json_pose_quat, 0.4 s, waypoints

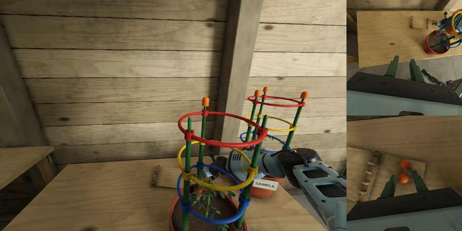R 552 -623 686, 54 -20 -82, -35 -94 0, 44. L 466 110 1195, 34 -46 -82, -80 -59 0, 30. Base. Head -40 19. Camera 201 -60 1308, 72 -61 -33, -64 -77 0
{"right": {"position": [0.552, -0.623, 0.686], "rotation": [0.054, 0.938, -0.171, 0.297], "gripper": 0.044}, "left": {"position": [0.466, 0.110, 1.195], "rotation": [0.135, 0.851, -0.430, 0.269], "gripper": 0.030}, "base": [0.000, 0.000, 0.000], "head": [-0.698, 0.340]}

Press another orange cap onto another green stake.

{"right": {"rotation": [0.053, 0.938, -0.171, 0.296], "gripper": 0.007}}
